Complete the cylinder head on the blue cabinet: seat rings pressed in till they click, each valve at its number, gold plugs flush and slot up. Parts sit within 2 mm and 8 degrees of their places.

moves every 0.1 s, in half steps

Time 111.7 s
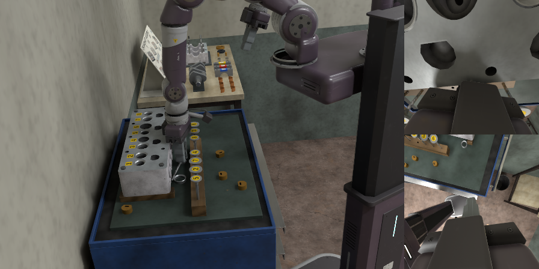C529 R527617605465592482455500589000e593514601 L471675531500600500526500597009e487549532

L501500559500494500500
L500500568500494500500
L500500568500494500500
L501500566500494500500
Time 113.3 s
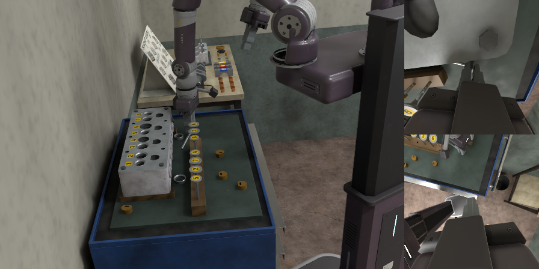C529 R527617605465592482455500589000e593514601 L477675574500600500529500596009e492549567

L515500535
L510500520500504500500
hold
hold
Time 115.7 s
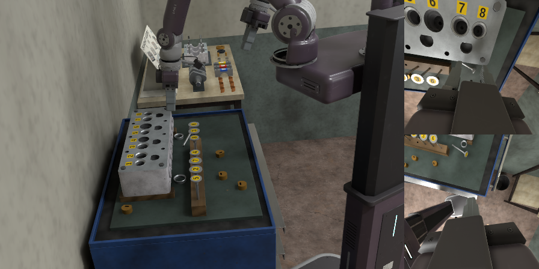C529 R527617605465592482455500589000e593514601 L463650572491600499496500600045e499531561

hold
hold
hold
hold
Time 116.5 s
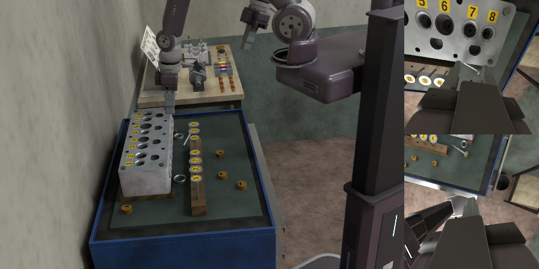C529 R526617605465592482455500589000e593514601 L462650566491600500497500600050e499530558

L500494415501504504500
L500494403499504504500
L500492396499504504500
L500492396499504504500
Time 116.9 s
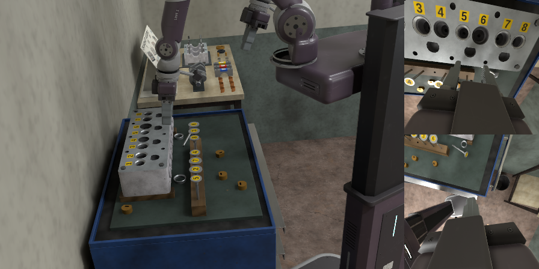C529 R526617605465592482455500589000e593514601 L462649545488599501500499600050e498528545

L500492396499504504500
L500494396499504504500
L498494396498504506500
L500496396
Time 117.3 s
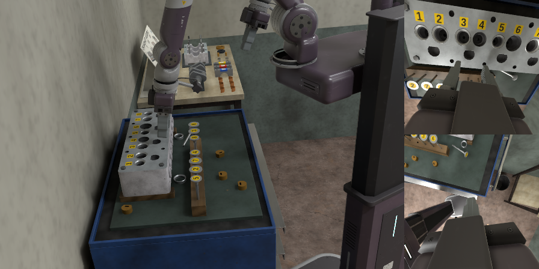C529 R526617605465592482455500589000e593514601 L461648524485599502503499600050e500528531

L502500408499502504500
L502502422499502504500
L501508449
L502512475
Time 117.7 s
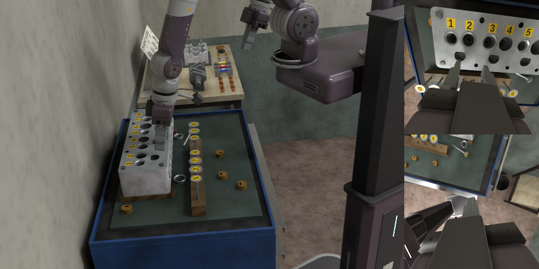C529 R527617605465592482455500589000e593514601 L460649510483599502504499600050e501530521

L503508492498500499500
L503502499
hold
hold
hold
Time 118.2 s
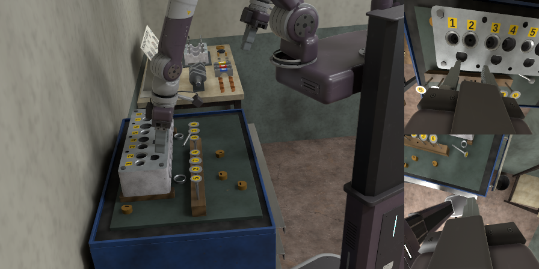C529 R527617605465592482455500589000e593514601 L460650509483599501504500600050e501531520

L511492499
L523488500498500499500
L542500500498500495500
L555520500499500491500
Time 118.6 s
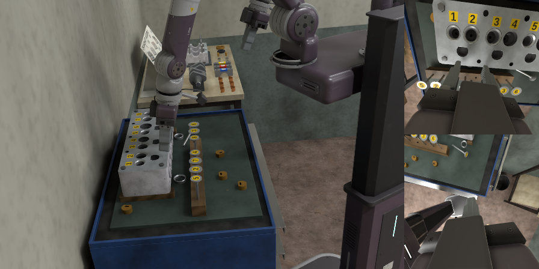C529 R526617605465592482455500589000e593514601 L463649509484599500504500600050e502529520

L549556500499500489500
L532586498500500487500
L517596500500500487500
Re498502499 L508584501499500491500e450572485
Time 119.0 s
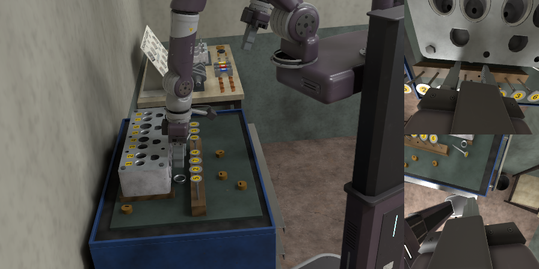C529 R527617605465592482455500589000e593514601 L472665509494600500505500600050e496541517

L506560502499500496500
L504536501
L497514501500500506500
L492504499500500513500
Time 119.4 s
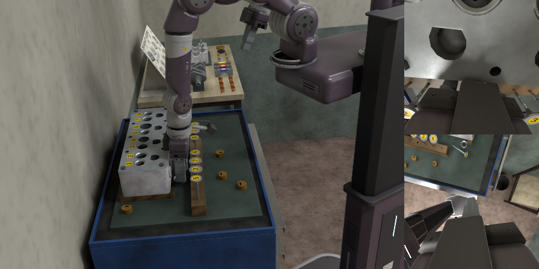C529 R526617605465592482455500589000e594514601 L472675509495600500505500600050e492549516

L488500498500500517500
L490502499500500517500
L496508501501500511500
L502514501
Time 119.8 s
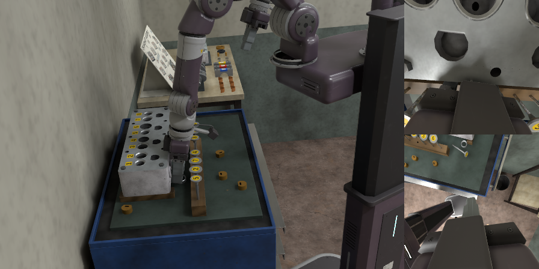C529 R527617605465592482455500589000e593514601 L469676509484599500505500600050e501554518

L502512501
hold
hold
L504498501500500500460
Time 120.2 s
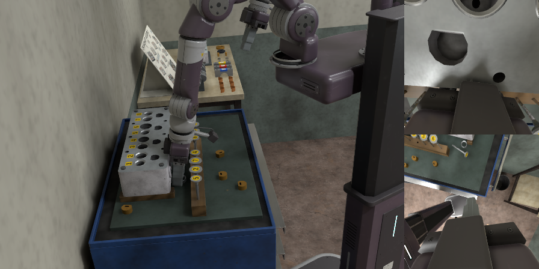C529 R526617605465592482455500589000e593514601 L469678509484599501505500600050e501555518

L504498501500500500460
L503498499500500500464
hold
hold
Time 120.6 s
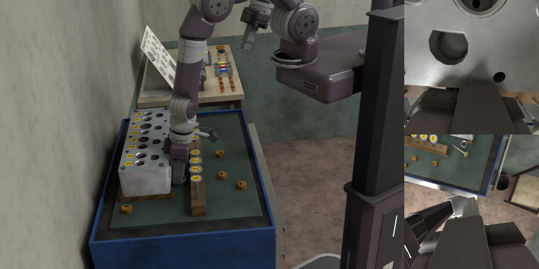C529 R527617605465592482455500589000e593514601 L469678509484599501505500600036e501555518

L506496500500500494500
L510494501500500487500
L511494499499500485500
Re498502499 L515494501499500485500e434480482
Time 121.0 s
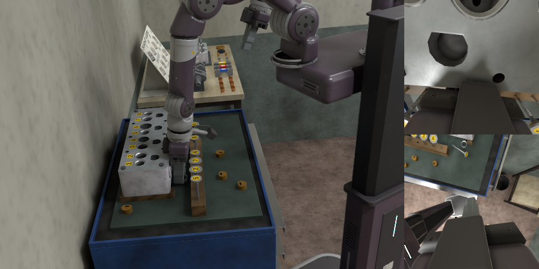C529 R527617605465592482455500589000e593514601 L471677509492600500505500600036e493552516

L512488502
L506472502
L501446503
L501424504499500502500
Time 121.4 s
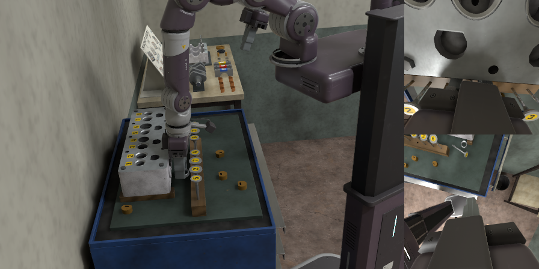C529 R526617605465592482455500589000e594514601 L472671509496600500505500600036e489545515

L497408508501500504500
L492398512501500504500
L479400529501500504500
L469414546501500504500
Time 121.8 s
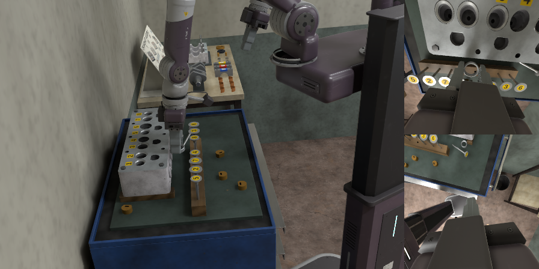C529 R527617605465592482455500589000e594514601 L469651513492600500504501600036e497528521

L456436565501500504500
L445458580502502505500
L438478587502502507500
L435492590502500507500
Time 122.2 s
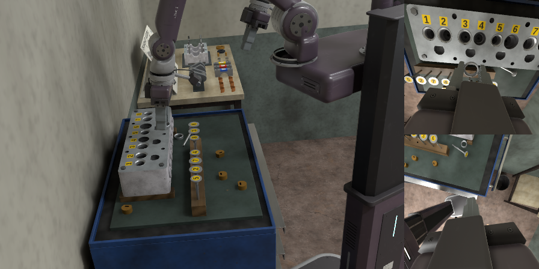C529 R527617605465592482455500589000e594514601 L460642526490599500505501600036e498523533

L437502590502500507500
L440510587
L449524575502500505500
L461536558502500507500
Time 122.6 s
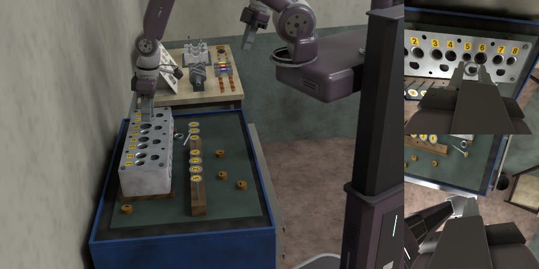C529 R526617605465592482455500589000e594514601 L446645545486599500505501600036e492529544

L477534535
L494526513
L501514503
hold
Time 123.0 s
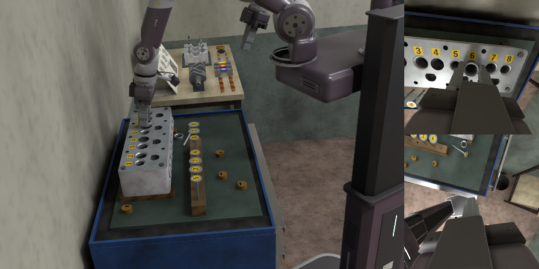C529 R526617605465592482455500589000e594514601 L443652550484599500505500600036e489534547

hold
hold
hold
L503500499
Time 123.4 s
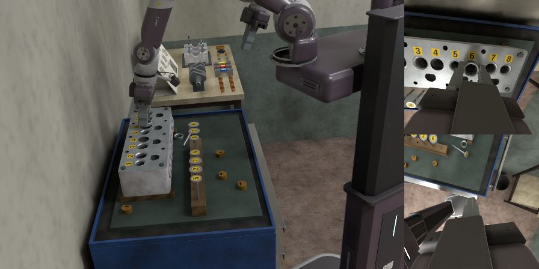C529 R526617605465592482455500589000e594514601 L443652550484599500505500600036e489535547

L501504498
L501506498
L503508499
L504508499
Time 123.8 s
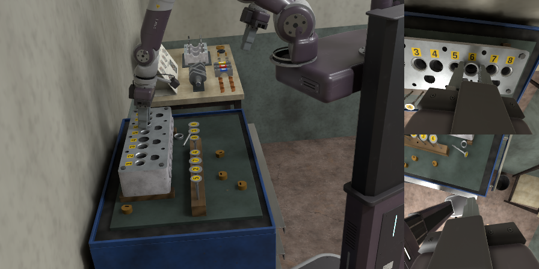C529 R526617605465592482455500589000e594514601 L443653550484599500505500600036e488536547

L504508501
L502504501
hold
L503504499500500500500
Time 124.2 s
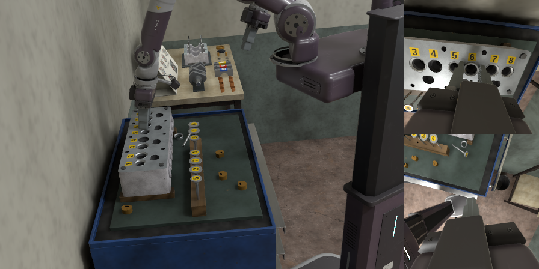C529 R527617605465592482455500589000e593514601 L443654550484599501505500600036e487537547

hold
hold
L503504499500500500510
L503504499500500500507
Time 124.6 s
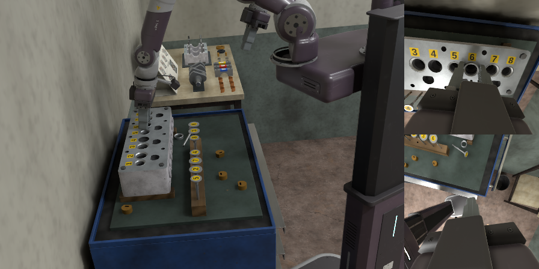C529 R527617605465592482455500589000e593514601 L443654550484599501505500600041e487537546

hold
hold
L502502501
L503492499
L503480499500500500500
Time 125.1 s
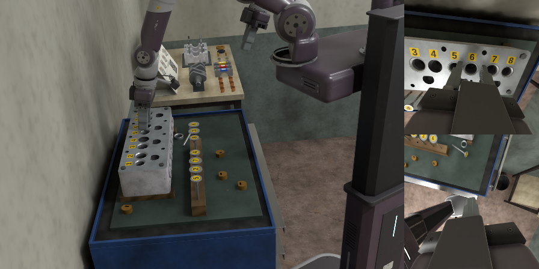C529 R526617605465592482455500589000e593514601 L443654550484599501505500600043e487536546

L504478499501500492500
L508486501500500483466
L509496499499500478500
L507502498498500480500
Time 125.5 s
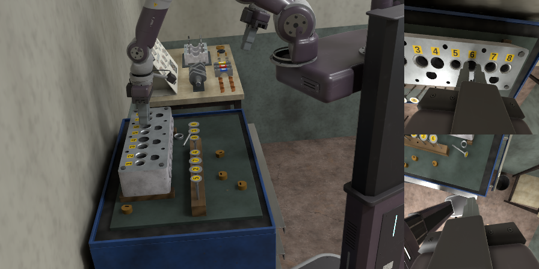C529 R527617605465592482455500589000e594514601 L444651550495600501505500600007e487536546

L505512498
L503522499499500496500
L504524499
L504520499
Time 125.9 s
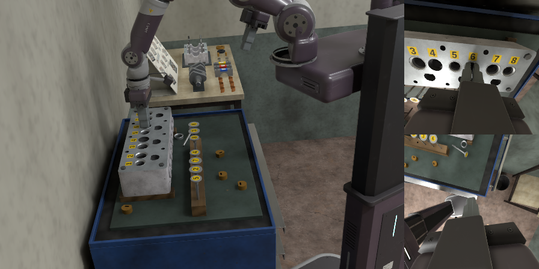C529 R526617605465592482455500589000e594514601 L444655550501600500504500600007e485540546

L504522499
L504528499
hold
hold
